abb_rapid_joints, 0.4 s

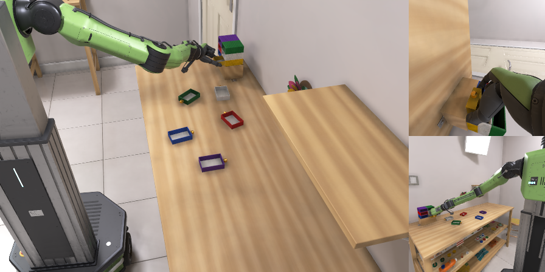R joints -9 62 67 -19 6, 430 -734 87, 10 -83 -54, 99 12 0, 40, tips 14 9 125, 15 84 126, 6 44 66, -10 41 60. Torso joints 710. Base. Camera -1038 -527 895, 76 -8 -65, -11 -99 -1
MoveAbsJ [-9.5,62.1,66.7,-18.7,6.3], vmax, fine, tool0;
g_MoveTo 40.5;
Set_thumb [14.5,8.5,124.6];
Set_index [14.8,84.1,125.5];
Set_middle [6.1,43.9,66.3];
Set_ring [-10.1,41.4,59.6];
Set_torso [710.2];
Set_base [0.0,0.0,0.0];

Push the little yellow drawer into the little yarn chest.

MoveAbsJ [-16.2,65.4,75.4,-24.9,12.8], vmax, fine, tool0;
g_MoveTo 49.3;
Set_thumb [14.5,2.4,124.6];
Set_index [14.8,90.5,125.5];
Set_middle [6.1,43.6,73.8];
Set_ring [-10.1,40.4,65.0];
Set_base [-0.1,0.0,0.0];
